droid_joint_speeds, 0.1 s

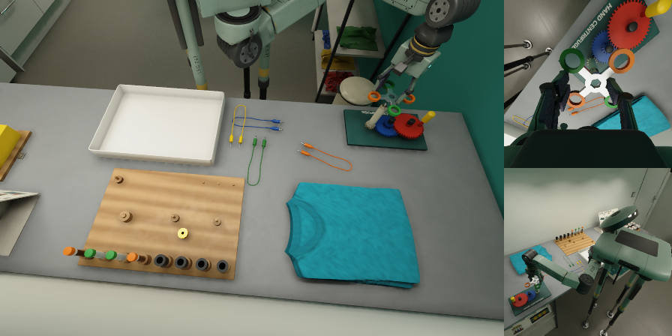R joints -105 107 76 99 71 101 71, 518 390 185, 0 0 -100, 93 36 0, 63. Torso joints 620. Base. Camera 875 -183 720, -42 14 -90, 33 95 0

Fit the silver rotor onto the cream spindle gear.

[-0.03, -0.03, 0.02, 0.06, 0.02, -0.03, -0.02, 0.55, 0.000, 0.000, 0.000, 0.00]
